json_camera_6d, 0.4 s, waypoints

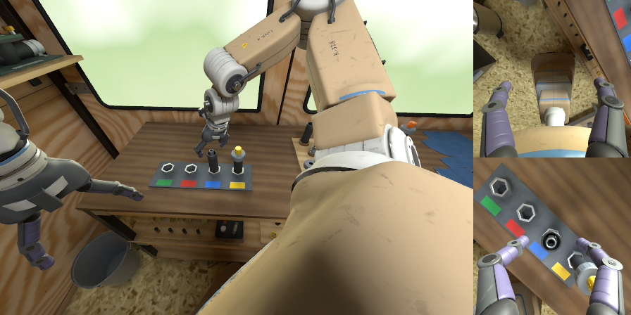R -93 -30 587, -24 46 86, 78 -44 45, 75, tips 0 -45 146, 0 46 146. L -252 121 285, 0 71 71, 62 -56 56, 126, tips 0 75 146, 0 -74 147. Base. Head -52 45. Camera 540, 0 -70 -71
{"right": {"position": [-0.093, -0.030, 0.587], "rotation": [-0.584, -0.773, 0.249, 0.776, -0.440, 0.452], "gripper": 0.075, "thumb": [0.000, -0.045, 0.146], "index": [0.000, 0.046, 0.146]}, "left": {"position": [-0.252, 0.121, 0.285], "rotation": [-0.788, -0.437, 0.434, 0.616, -0.557, 0.556], "gripper": 0.126, "thumb": [0.000, 0.075, 0.146], "index": [0.000, -0.074, 0.147]}, "base": [0.000, 0.000, 0.000], "head": [-0.907, 0.786]}

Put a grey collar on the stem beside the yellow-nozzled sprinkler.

{"right": {"position": [-0.047, -0.064, 0.561], "rotation": [-0.528, -0.792, 0.307, 0.825, -0.393, 0.406], "gripper": 0.074, "thumb": [0.000, -0.045, 0.146], "index": [0.000, 0.046, 0.146]}, "left": {"position": [-0.252, 0.121, 0.285], "rotation": [-0.788, -0.438, 0.433, 0.616, -0.558, 0.556], "gripper": 0.126, "thumb": [0.000, 0.075, 0.146], "index": [0.000, -0.074, 0.147]}, "base": [0.000, 0.000, 0.000], "head": [-0.906, 0.786]}
